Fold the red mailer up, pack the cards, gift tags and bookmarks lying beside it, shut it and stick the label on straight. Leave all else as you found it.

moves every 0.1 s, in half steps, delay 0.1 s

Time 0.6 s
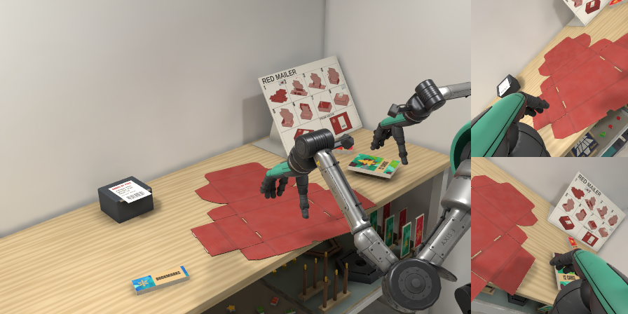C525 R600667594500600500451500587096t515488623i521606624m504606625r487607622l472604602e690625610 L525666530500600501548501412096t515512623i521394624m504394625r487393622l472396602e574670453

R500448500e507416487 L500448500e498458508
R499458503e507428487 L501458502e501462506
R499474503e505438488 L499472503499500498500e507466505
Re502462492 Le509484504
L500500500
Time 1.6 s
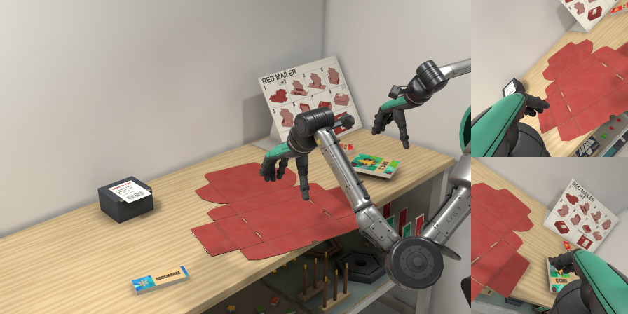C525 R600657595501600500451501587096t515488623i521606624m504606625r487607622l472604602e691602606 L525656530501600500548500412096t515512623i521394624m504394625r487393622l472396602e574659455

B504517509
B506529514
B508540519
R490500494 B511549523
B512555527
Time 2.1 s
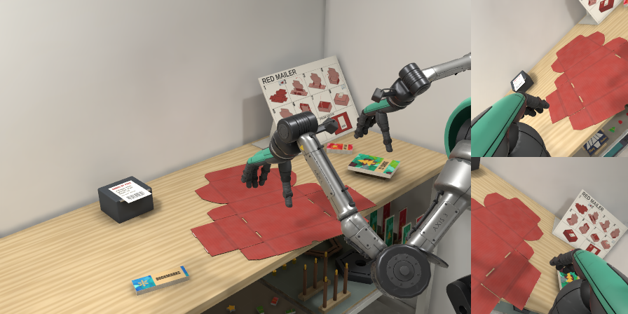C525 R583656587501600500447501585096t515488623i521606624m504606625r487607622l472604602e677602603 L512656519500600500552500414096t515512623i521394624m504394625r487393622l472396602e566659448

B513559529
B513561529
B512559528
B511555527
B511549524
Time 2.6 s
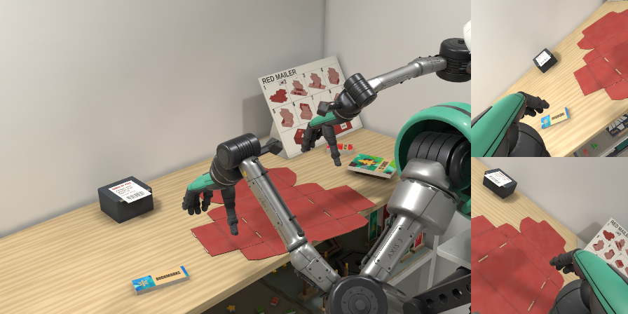C525 R545656567501600500439501579096t515488623i521606624m504606625r487607622l472604602e638602593 L481656493501600501560500420096t515512623i521394624m504394625r487393622l472396602e543659428

B509541520
B507531515
B504519509
hold
hold
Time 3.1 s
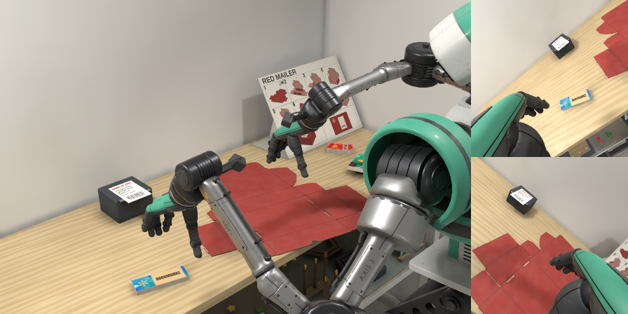C525 R525657555502600500435501576096t515488623i521606624m504606625r487607622l472604602e614602585 L465656476501600501564500424096t515512623i521394624m504394625r487393622l472396602e529659414

hold
hold
hold
hold
hold
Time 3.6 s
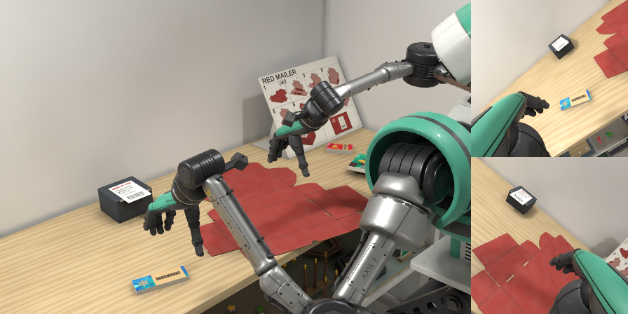C525 R526656555501600500435501576096t515488623i521606624m504606625r487607622l472604602e613602585 L466656477500600501565500424096t515512623i521394624m504394625r487393622l472396602e529659414

hold
hold
E488501
E461503
E427506
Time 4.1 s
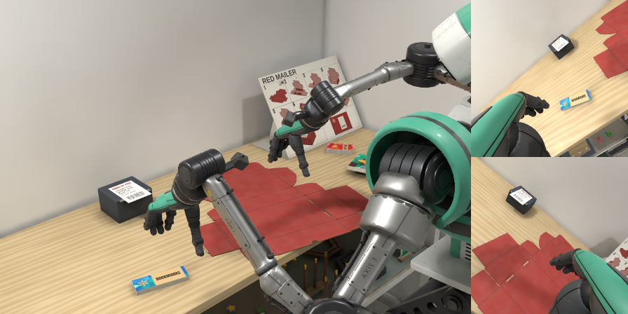C525 R526656555501600500435501576096t515488623i521606624m504606625r487607622l472604602e613602585 L466656477500600501564500424096t515512623i521394624m504394625r487393622l472396602e529659414

E400509
E391510
E405509
E436506
hold
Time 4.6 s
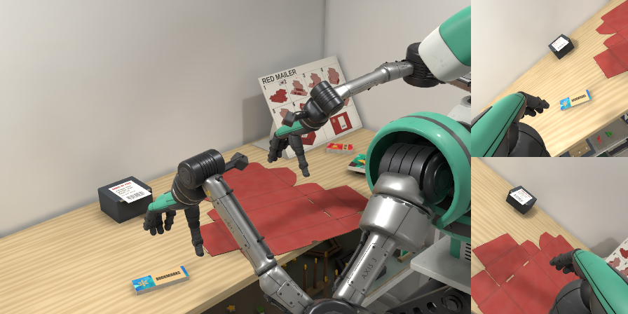C525 R526656555501600500435501576096t515488623i521606624m504606625r487607622l472604602e613602585 L466656477500600501564500424096t515512623i521394624m504394625r487393622l472396602e529659414

hold
hold
hold
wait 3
R501502496497500500500
R499508486490500502500
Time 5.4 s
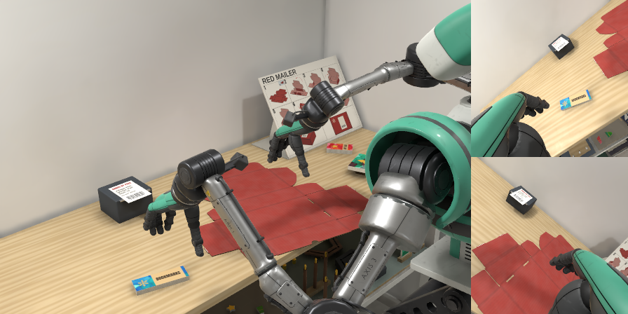C525 R526656555501600500435501576096t515488623i521606624m504606625r487607622l472604602e613602585 L466656477500600501564500424096t515512623i521394624m504394625r487393622l472396602e529659414

R497514469478502505500
R496520452462504508500e511522509
R495522434447506511500e512532510
R495518418434510513500e518544512
R497510404422514513500e518556512
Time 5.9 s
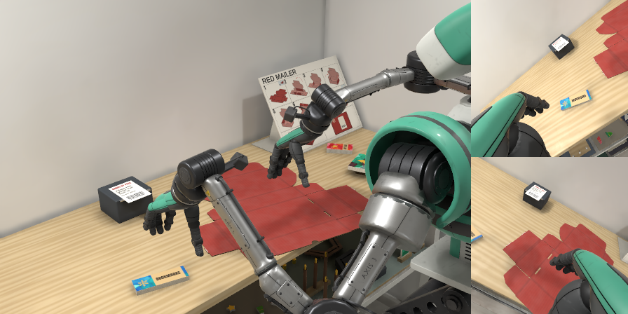C525 R525661542495595469437521575096t515488623i521606624m504606625r487607622l472604602e615607586 L466656477500600501564500424096t515512623i521394624m504394625r487393622l472396602e529659414

R495492397409520513500e524558512
R495474397396526510500e532572511
R494446407386534506500e538574508
R493424427375540503500e545578506
R492404457366544498500e551580501
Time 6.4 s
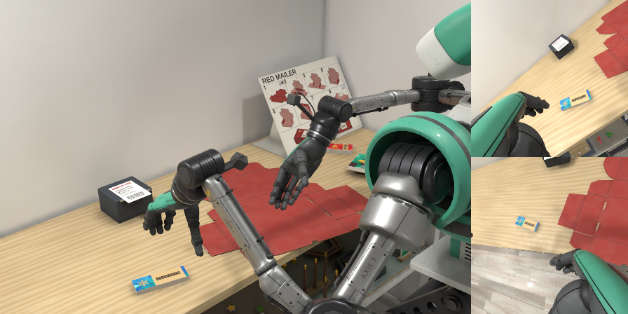C525 R523652514474536411449573545096t515488623i521606624m504606625r487607622l472604602e621623589 L466656477500600501564500424096t515512623i521394624m504394625r487393622l472396602e529659414

R488392498359548492500e558584496
R487388544352552487500e562582491
R485390597346554482500e566576487
R485392656338554480500e564564485
R492408707331552482500e564554483
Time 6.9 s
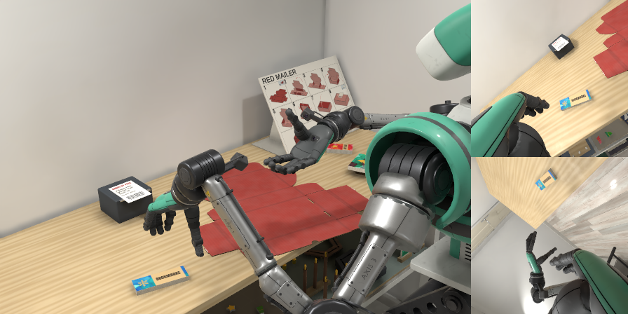C525 R517620525433441455461580454096t515488623i521606624m504606625r487607622l472604602e635642588 L466656477500600501564500424096t515512623i521394624m504394625r487393622l472396602e529659414

R511442738328550485500e562550481
R533484748329546490500e562544479
R555526741332544499500
R575558720340546508500e558534478
R589586693350546511500e555528478
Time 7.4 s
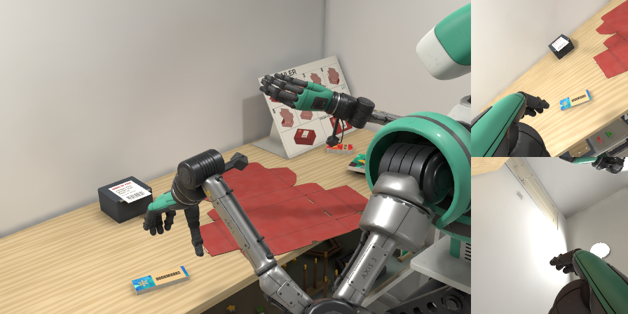C525 R523615590431475568436475427096t515488623i521606624m504606625r487607622l472604602e652653585 L466656477500600501564500424096t515512623i521394624m504394625r487393622l472396602e529659414

R599600663362548516500e552524478
R603606630377548517500e548518480
R600606599391548519500e544512482
R596598572405546517500e538508485
R588586550419542516500e533506486
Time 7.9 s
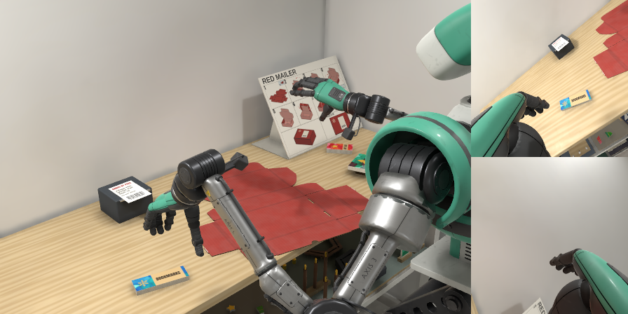C525 R549644626460557572431430518096t515488623i521606624m504606625r487607622l472604602e665657580 L466656477500600501564500424096t515512623i521394624m504394625r487393622l472396602e529659414

R577574533433538512500e527504489
R564560520445534509500e520502491
R551544511459526505500e515500494
R535530505473518504500e511500496
R519514503485512503500
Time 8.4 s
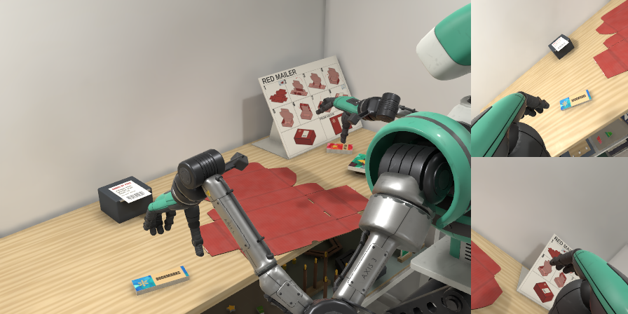C525 R566662631471585544449447568096t515488623i521606624m504606625r487607622l472604602e673658577 L466656477500600501564500424096t515512623i521394624m504394625r487393622l472396602e529659414

R507506501
hold
hold
R499510504501498498500 L501514540506504502500
R496520507 L500526581515508504500
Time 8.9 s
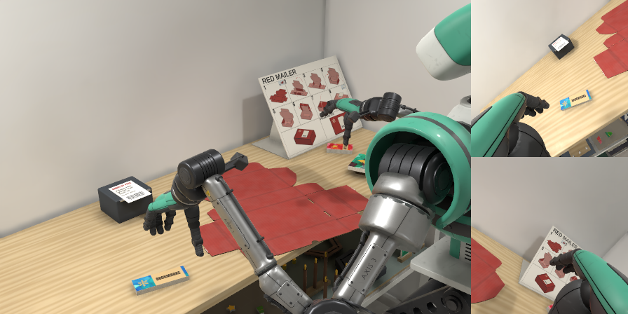C525 R567663632472586542452450572096t515488623i521606624m504606625r487607622l472604602e673658577 L466656478500600501564501424096t515512623i521394624m504394625r487393622l472396602e529659414

R497526510501498498500 L501532602519510505500
R495526512501498498500 L501532602519510505500
R497526510501498498500 L500534601516510506500
R495524509501498498500 L500532601516510506500
R497524510501498498500 L499532601516508506500
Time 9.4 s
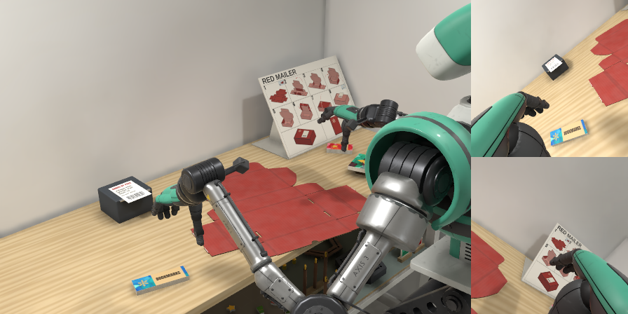C525 R566670634473587542450450571096t515488623i521606624m504606625r487607622l472604602e673660576 L466664504496599515557514419096t515512623i521394624m504394625r487393622l472396602e527662420

R497524510 L501532602516508506500
R497526510 L501532602513508506500
R494526511 L500532604513508506500
R494526511 L498532602513508506500e496520567
R495524509501498498500 L498532602512508507500e501518571
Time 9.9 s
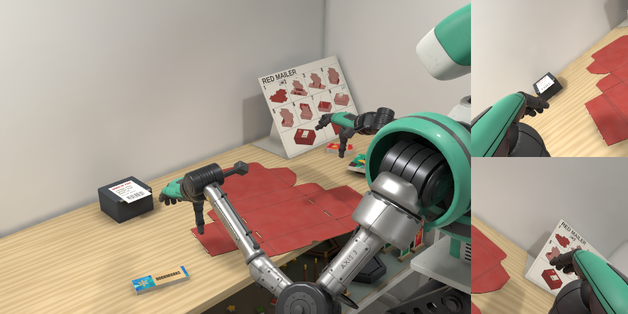C525 R565677637473587542449450570096t515488623i521606624m504606625r487607622l472604602e672661575 L465672531494596526550526417096t515512623i521394624m504394625r487393622l472396602e524665433

R495524509 L498532602511508506500
R497524510 L498530602511508506500
R495526509 L498532602512508507500
R495526509499502502500 L498532602511508509500
R495524509 L498534602511508509500
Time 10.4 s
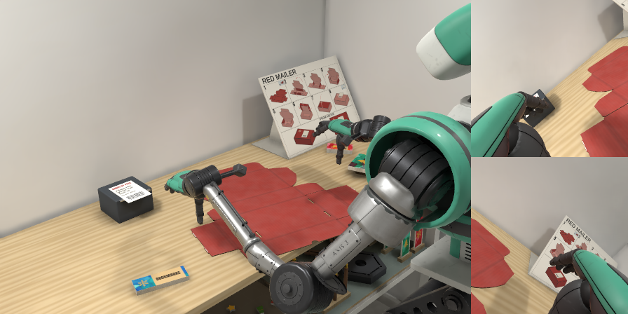C525 R564683639473586542448450569096t515488623i521606624m504606625r487607622l472604602e670663574 L464680558491593535542536416096t515512623i521394624m504394625r487393622l472396602e523668452

R497524510499502502500 L498534602511508509500
R495524509499502502500 L498534602511508509500
R495526509499502502500 L498532602510510510500
R497526510499502502500 L498534602511510512500
R498522509499502502500e493504499 L499532595511508512500
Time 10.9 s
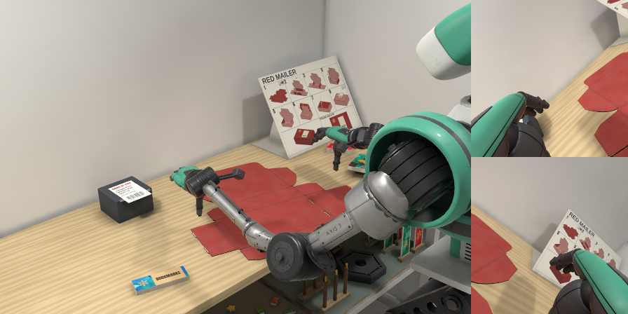C525 R562690642473587542450450571096t515488623i521606624m504606625r487607622l472604602e668665573 L463689584487589543531545416096t515512623i521394624m504394625r487393622l472396602e523665472

R498514506e496500502 L499520561
L499506523505502504500
hold
hold
hold
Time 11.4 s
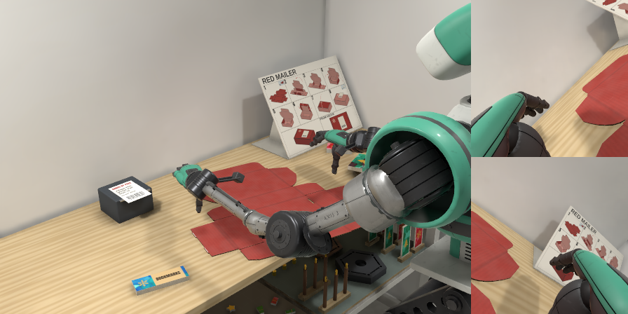C525 R562693643473587542451450572096t515488623i521606624m504606625r487607622l472604602e666665572 L463692595485586548526550418096t515512623i521394624m504394625r487393622l472396602e523659483

hold
R504514495 L503514497
R505528491 L505528491
R505530491 L505532491
R503522497 L501524496
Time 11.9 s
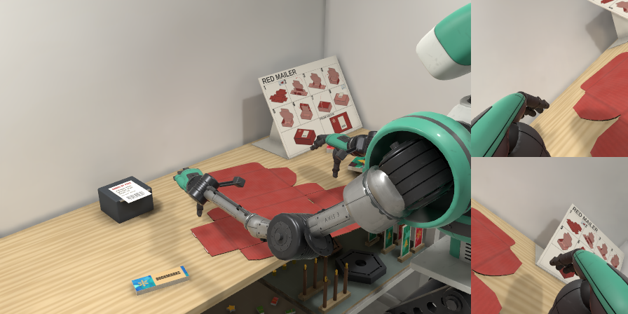C525 R563696642473587542451450572096t515488623i521606624m504606625r487607622l472604602e667666571 L463696594485586548526550418096t515512623i521394624m504394625r487393622l472396602e524660483

R500520500 L501520498
R500520500 L500516500
L500512500
L500502500
hold
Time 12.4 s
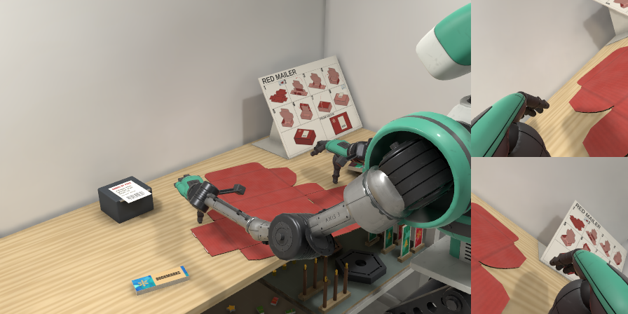C525 R563701641473587542451450572096t515488623i521606624m504606625r487607622l472604602e666668569 L463700594485586548526550418096t515512623i521394624m504394625r487393622l472396602e524660483

hold
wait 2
R500504500 L500504500
R500508500 L500508500
R500508500
hold
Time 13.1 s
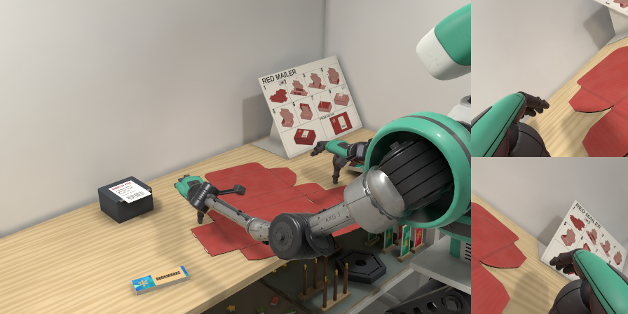C525 R563701641473587542451450572096t515488623i521606624m504606625r487607622l472604602e666668569 L463701594485586548526550418096t515512623i521394624m504394625r487393622l472396602e525660484

hold
hold
L501506498500500500500
hold
hold
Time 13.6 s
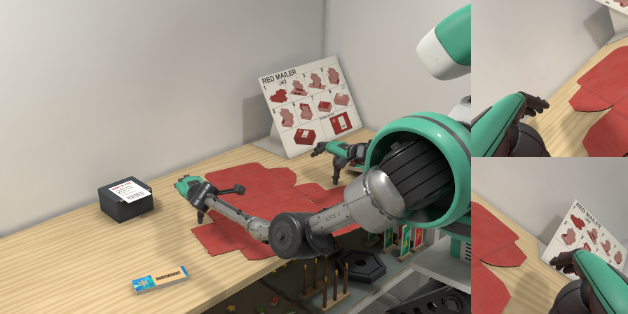C525 R563702641473587542451450572096t515488623i521606624m504606625r487607622l472604602e666668569 L463701594485587547526550417096t515512623i521394624m504394625r487393622l472396602e524660484

R497498500
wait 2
Lt500501500
R500502500
R500506500
R500508500
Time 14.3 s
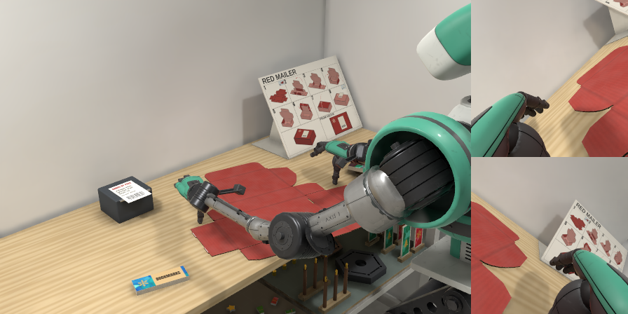C525 R563702641473587542451450572096t515488623i521606624m504606625r487607622l472604602e666668569 L463701594485587547526550417096t515512623i521394624m504394625r487393622l472396602e524660484

R500506500 Lt500501500
hold
L502506501
Lt500502499
R500506500 L501504498
R502504494 L505502491
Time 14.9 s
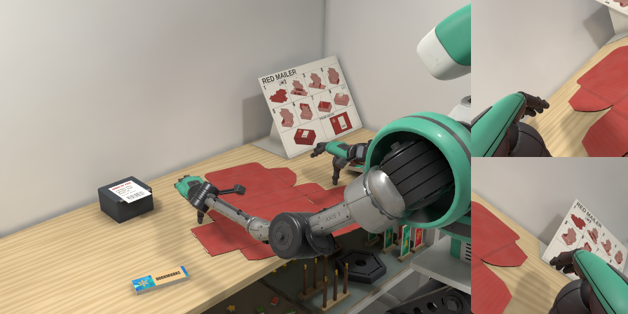C525 R563702641473587541451451572096t515488623i521606624m504606625r487607622l472604602e666668569 L463701594485587547526550417096t515511623i521394624m504394625r487393622l472396602e524660484

R505502488t501499500 L511500478t500503499
R504500485502498501500 L519500456500494500500
R503500484502494501500t501497499 L526500434500486500500
R498500483500486500500t501496499 L531500422500482500500
R496500483500480500500 L531500422500480500500
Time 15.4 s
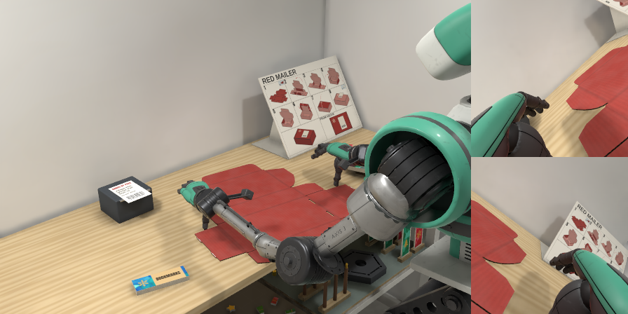C525 R563702638471587541449450570096t515489623i521606624m504606625r487607622l472604602e668668568 L468701583482587546532550419096t515513623i521394624m504394625r487393622l472396602e528668473

R493500484500478500500 L531500425500480500500t501501500e568550442
R491500482500478500500 L533500426500480500500e575544448
R488500480500478500500 L534500424500482500500t501500500e570536447
R488500483500478500500 L532500427500482500500e554524444
R492500488500486500500 L520500454e530512460
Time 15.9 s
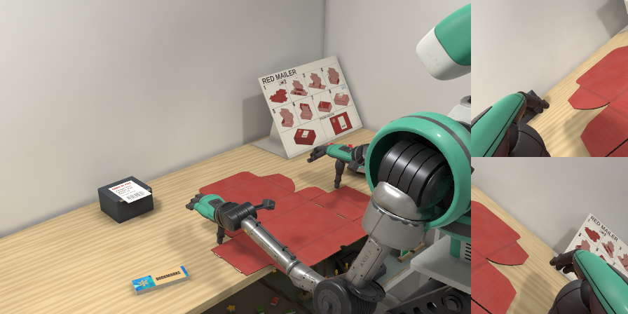C525 R561702633464587534436450559096t515487623i521606624m504606625r487607622l472604602e673664572 L476701564474586543545550426096t516512623i521394624m504394625r487393622l472396602e544680457

L507500482t499501500e510502485
Le501500498
Rt500501500
R500498500497500503500t500504501i500498501m500497500r500497500l500498501 L502496501499502502500t500497501i500502501m500503500r500503500l500502501
R502490501486500504500t500509502i500492501m500492500r500492500l500494503 L506470502496512507500t500492502i500508501m500508500r500508500l500506503
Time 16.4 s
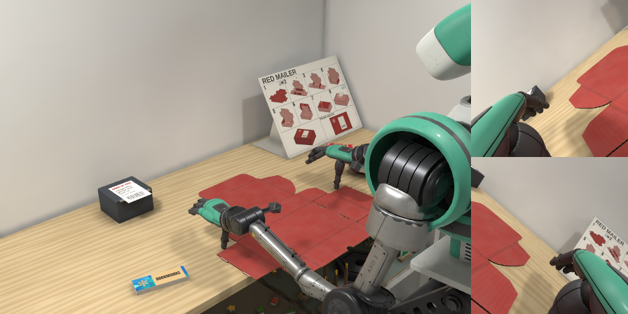C525 R560702632463587533434451556096t515487623i521606624m504606625r487607622l472604602e673662574 L477701560473587542547550428096t515513623i521394624m504394625r487393622l472396602e548682452

R503480503472502505500t500514502i500489501m500488500r500488500l500492504 L516446503493524512500t500486501i500511501m500512500r500512500l500508504
R503472503465504508500t500513501i500487500m500488500r500488500 L536444501490532515500t500493501i500503500m500501500r500507500l500505502
R504474501464504509500i500496500m500495500r500495500l501496502 L554460498489534514500t500490501i500506500m500502500r500506500l501505502
R506476502463504511500i500495500m500495500r500495500l501495502 L572476498489534514500t500500499i500502500m500502500r500502500
R506476505462502508500t499497499i500499500m500499500 L583488496489534514500t500498500i500505500m500505500r500503500l500502501
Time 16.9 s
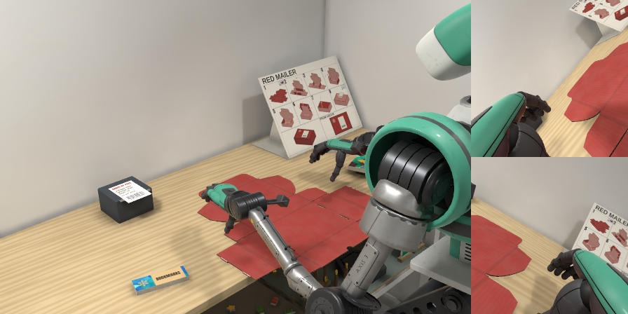C525 R561697632458590510438463569074t516504625i521592625m504593625r488593622l472596607e675655579 L486690560472587542523548416081t515499625i521405626m504402625r488405622l472405606e539678445

R505476504462502508500t500504501i500492500m500494500 L591498497487532515500t500501499m500505500
R503476505462502508500t500501500i500499500m500498500 L593504497487532515500t500489501i500506501r500501500
R503480505462502508500t500507500i500497500e497470519 L596506497487532515500t500499500i500500499
R502478507462500508500t500517499i500493500m500497500 L598506495486532517500t500502500i500499500
R502480507462500508500t500497499i500502500m500501500 L600506495484530516500
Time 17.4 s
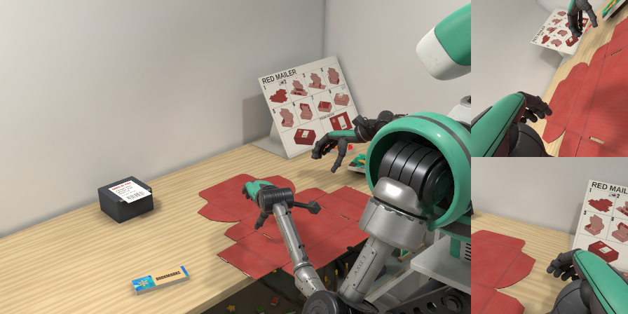C525 R561691632452586481441485580066t515507625i521587625m504589625r488590622l473592608e675647585 L510690559471587540491539408071t515494625i521410625m504407625r488407622l472406607e537675438

R501482508462500508500t500495499m500501500l500499501 L602510496484530516500
R500484510462500508500 L605510496486532514500
R501486511464498506500l500499500 L605510496486532514500
R501490508464496506500t500499500 L603510495486530514500
R504494508464496506500 L604510493487530515500
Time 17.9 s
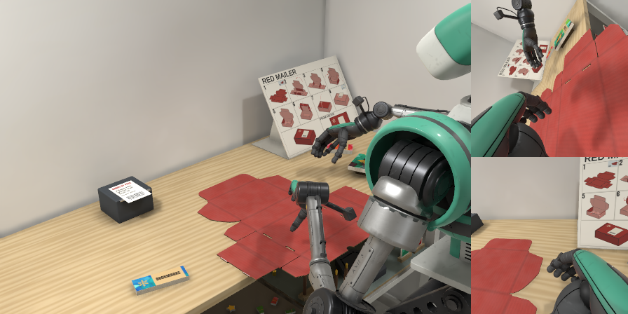C525 R561687634448572454441509580069t515505624i521589626m504589625r488590622l473589609e671646587 L536692558469588536462523411076t515499625i521408626m504407625r488407622l472406607e537675438

R507504501462496508500l499503499 L603514492489532517500
R513512497462496508500 L597522492489534517500
R512518495464496506500 L572546492492534516500
R511522493464498506500 L545568493494530513500
R510520490462498508500 L518566494496520507500
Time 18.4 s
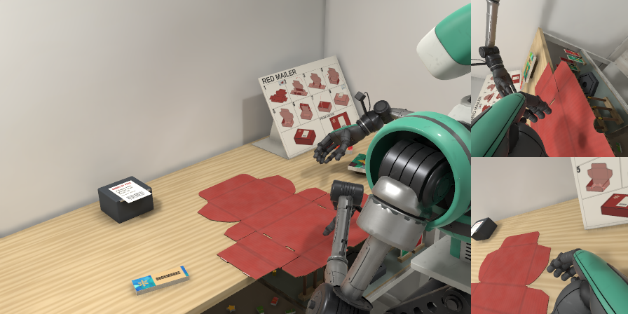C525 R564688633447549431437531571070t515505624i521589626m504589625r488590622l473589609e663648587 L559700557465586538435507424076t515499625i521408626m504407625r488407622l472406607e538677442

R510518490464498509500 L504548498
R510516490464498509500 L500538500
R510514490467500509500 L500538500
R505510494478500505500 L498526499t500495500i500502500m500502500
Lt500490501i500505501m500503500
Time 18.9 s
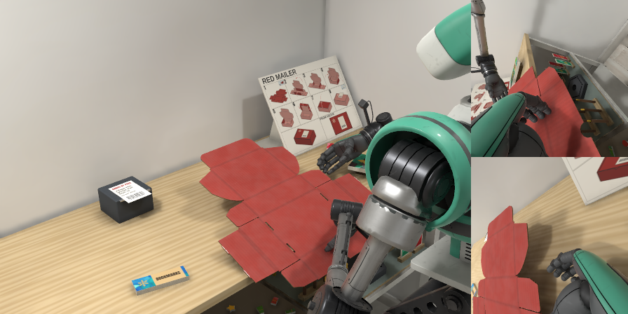C525 R566691630444522420434546559070t515505624i521589626m504589625r488590622l473589609e656651586 L561712556466586539431505428076t515499625i520408626m504407625r488407622l472406607e538676441

R500498500 Li500505500
Lt500504500i501499500m500499500l501502501
R497500497 L500502500t500508499i501497499m500498500
R478504482500498500500 Lt500509498l501501501
R460508464497494500500 Lt500503499l500499500
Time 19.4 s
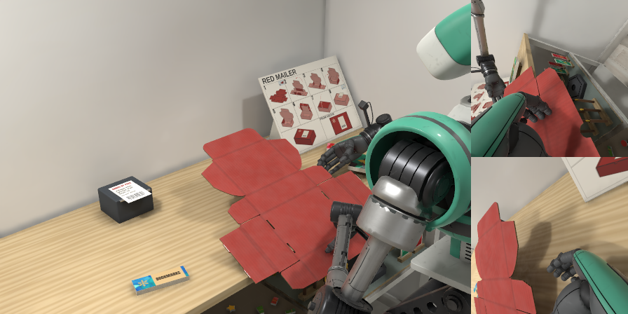C525 R566691629445520419433547558070t515505624i521589626m504589625r488590622l473589609e654652586 L561712556466586539431505428074t515497625i521408625m504409625r488407622l473407608e538676440

R447510454496492499500
R446510453496492499500 Lm500498500
R446508453498494499500e487508494
R449508452498496499500e491508495 Li500501500
R449506452498496499500
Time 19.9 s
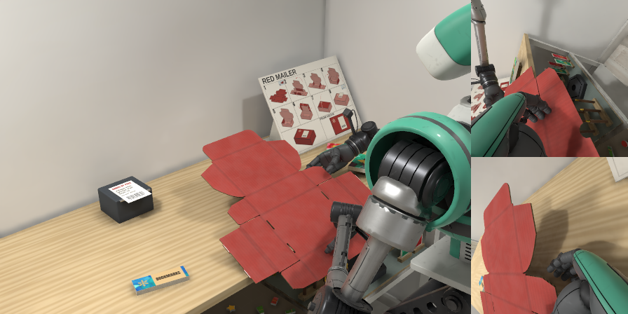C525 R553694617450519415430549552070t515505624i521589626m504589625r488590622l473589609e650654584 L561712556466586539431505428076t515499624i521407625m504409625r488407622l473406608e538676440

R452506455 L499494502m501498501
R469504472 L499462502i499501501
L498432506500500503500t500501500i499499501m500496501r500498500l500498499
R500498500 L493436530510498510500t500506500i500494500m500494500r500494500l500495498
L486460558519498518500m500495499
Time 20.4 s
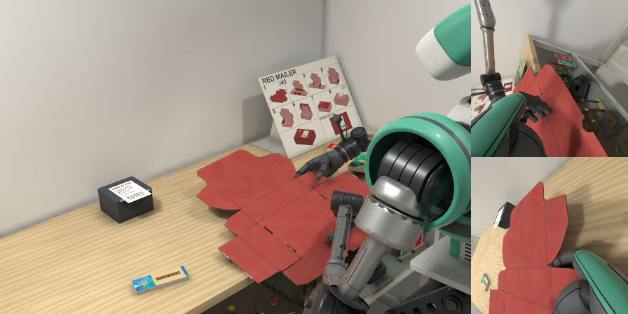C525 R545695609451518415430550551070t515505624i521590625m504589625r488590622l473589609e647656582 L560703557465585540430505428079t515500624i521407626m504405626r488406622l473406607e536676442

Ri500499500 L481476573523498522500t500504500m500498499e520512542
L480484572521498522500
R500500500500498500500 L472512562514498514500
L466542550508500506500
L474548531
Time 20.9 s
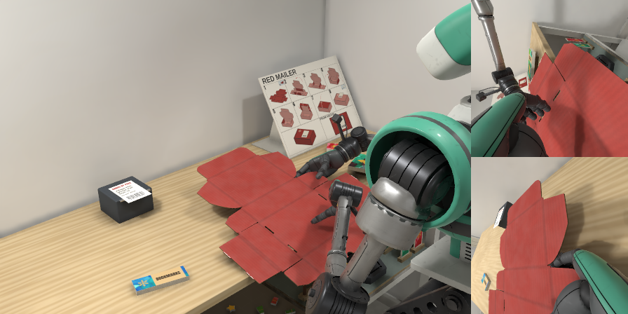C525 R545695609452518414430550550070t515505624i521589625m504589625r488590622l473589609e647656582 L554701575452572550431505428088t515505624i521402625m504402625r488401622l473402605e539678452

L490538510
Ri501498500 L496538499
R500496500500500500500i502496500 L496544499
L494540501t505499501i503500501
Ri502493501 Lt508498501i505500501
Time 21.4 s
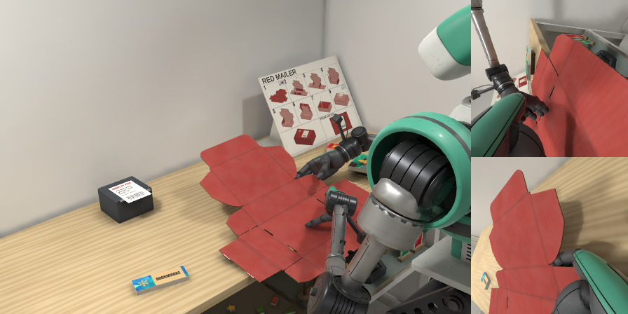C525 R546695609452519414430551550072t515505624i520594625m504589625r488590622l473589609e647656582 L553706577451570553431507428089t509506623i516402625m504402625r488401622l473402605e540678454

R496500505i503492501 Lt510498502i507500501
Ri503491501 L493528499t511498501
Ri503491501 Lt512498501i507500500
Ri502491501 Lt513497501
Lt513497501
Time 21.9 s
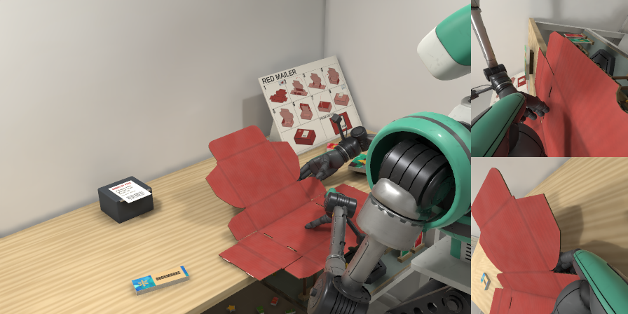C525 R545695609452518414430551550071t515504624i522591625m504589625r488590622l473589609e647656582 L552707577451570553431506428089t510506624i518402625m504402625r488401622l473402605e540679454

Ri501492500 Lt513497501i507500500
Lt514497501
Lt514497501i508501501
Lt515496501
R501500498503496503500
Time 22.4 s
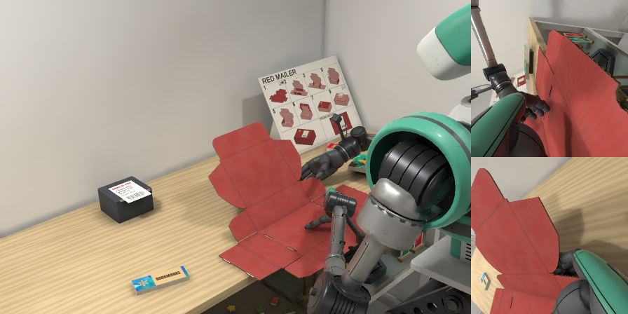C525 R545695609452519414430550550069t515504624i522588625m504589625r488590622l473590609e647656582 L552707578451569553431506428089t512506624i520401625m504402625r488401622l473402605e540679454

R507498495511486506500i500495500 Lt515496501
R512498492517476511500
R513500487520470514500 L498528496t515496501
R514502486521470515500 Lt516495501
R518500484520472517500
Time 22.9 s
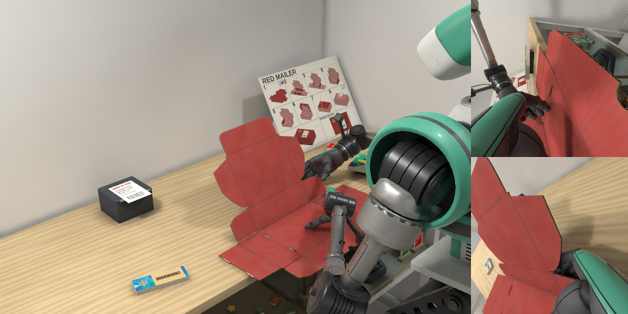C525 R548694607464525410418538543070t515504624i522589625m504589625r488590622l473590609e644655583 L552707578451569553431506428089t513506624i521402626m504402625r488401622l473402605e540678454

R522500482520472519500i499494501
R525504482521474522500 Lt516495501
R527506480519476524500 Lt517495501
R528510479518478525500
R528514479518478525500 Li506502500
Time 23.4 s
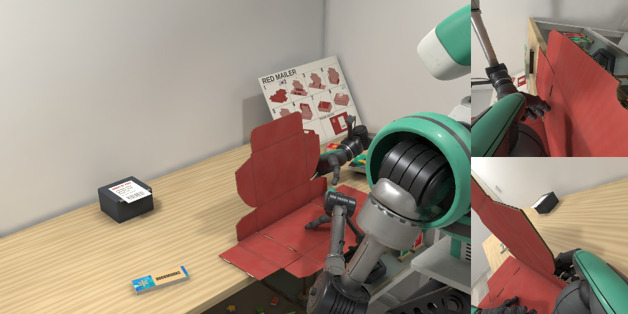C525 R554694603477536410405514529070t515504624i521590626m504589625r488590622l473590609e644655582 L552707578451569553431506428089t514505624i521401626m504402625r488401622l473402605e540678454

R527518480521476522500i499494500 Lt517495501
R525520482522476521500
R523522485522476521500 Lt518494501
R517522488519478518500m500499500
R509514495511486509500
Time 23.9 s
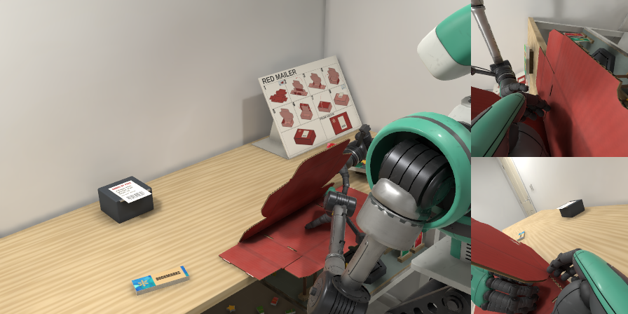C525 R561698599486549414401489510069t515504624i521587626m504591625r488590622l473590609e645658581 L552707578450569553431506428089t514505625i521401625m504402625r488401622l473402605e540678454

hold
Ri500499500 Lt518494500
Rm500497500 Li505503501
Ri500500499
Ri500501500r500499500
